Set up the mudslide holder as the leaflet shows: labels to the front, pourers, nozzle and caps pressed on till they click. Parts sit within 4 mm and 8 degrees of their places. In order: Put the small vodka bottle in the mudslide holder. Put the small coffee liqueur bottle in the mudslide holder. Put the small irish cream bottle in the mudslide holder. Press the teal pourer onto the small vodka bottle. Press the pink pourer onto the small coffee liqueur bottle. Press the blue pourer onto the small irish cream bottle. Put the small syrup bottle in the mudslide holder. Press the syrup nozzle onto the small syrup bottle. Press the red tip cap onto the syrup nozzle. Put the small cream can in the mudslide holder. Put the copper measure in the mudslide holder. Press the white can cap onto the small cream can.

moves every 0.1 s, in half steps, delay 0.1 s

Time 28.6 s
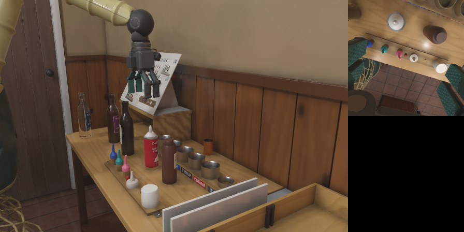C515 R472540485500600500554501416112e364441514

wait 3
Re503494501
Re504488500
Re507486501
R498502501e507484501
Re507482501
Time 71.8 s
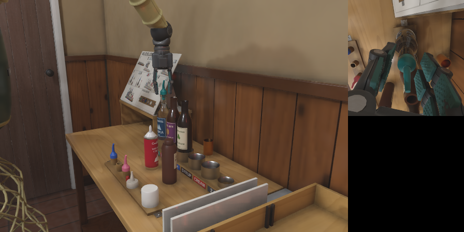C515 R486545540500600500599500512042e432412464

R505488458500500500506
R502482431e488490440
R496480414e482486422
R484490406498498501500e480486421
R472506403498496501500e477486425
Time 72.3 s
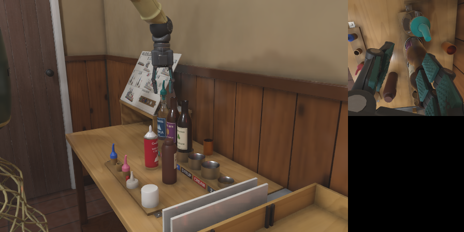C515 R487541523500600501599499512048e429409451

R459526409498494501500
R451542415498492501500
R449556422500492500500
R448564429500492500500
R449568435498492501500
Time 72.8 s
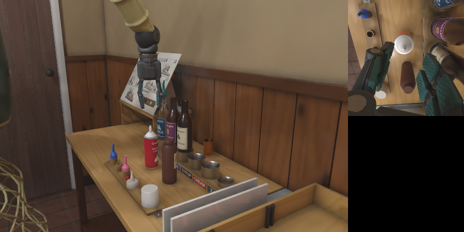C515 R475551499500600501598499518048e424407433

R449572440498492501500e509514487
R448576444498494501500e515518493
R449578446500494500500e517516508
R454574451500494500500
R459564457498494501500
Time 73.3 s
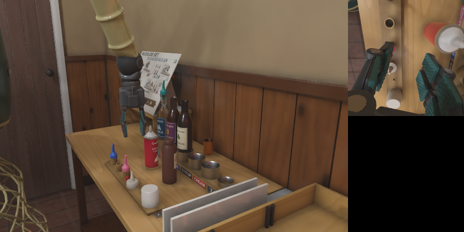C515 R461572482500600501597500525048e426411431

R468550468
R478536479
R489516490
hold
hold
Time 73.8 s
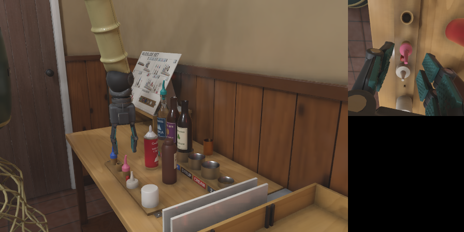C515 R455582476500600500596500527048e431413438

hold
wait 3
R499500503
hold
hold
R500500500
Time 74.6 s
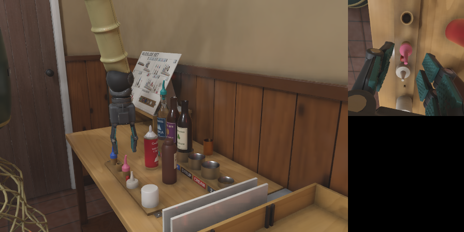C515 R455582476500600500596500527048e431413438

hold
R500510500
R499528503
R499546503500500500492
R501558502
R500556500
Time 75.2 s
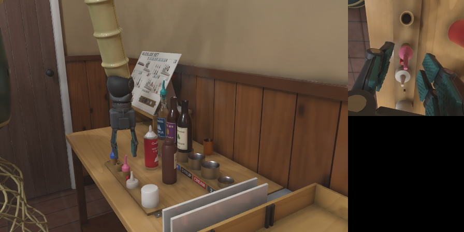C515 R455588476500600500596500527048e435417444

R500546500
R498528501
R498512501e507508515
R501502502500500500460e503504501
R501502502e502502504
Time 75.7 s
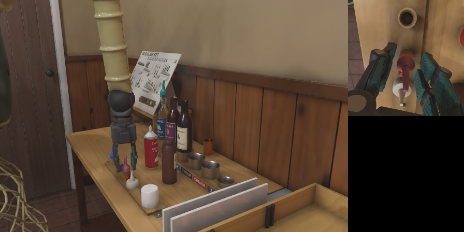C515 R455599476500600500596500527040e441424455

Re500502504
hold
R499500498
hold
hold
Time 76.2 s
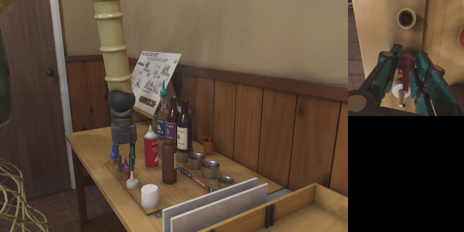C515 R455599477500600500596500527025e441424456

hold
hold
R498480501e490486474
R501456502e478470446
R504432505e464458424
R508416512e455456411
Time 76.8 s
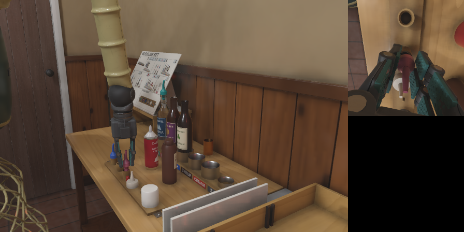C515 R455593477500600500596500527025e438421450

R518408525500500500500e452460414
R530408533e457468429
R539412542e465478448
R544416548e475484465
R545420552e482486480
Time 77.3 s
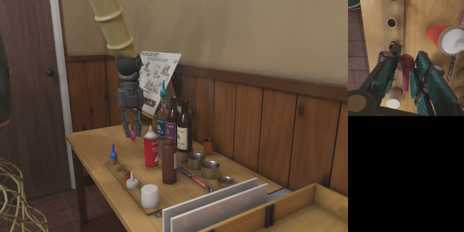C515 R463568485500600500596500527025e426411431

R546420554e487488491
R546422554e488488499
R546422554e492490506
R547426556e497492512
R551428560
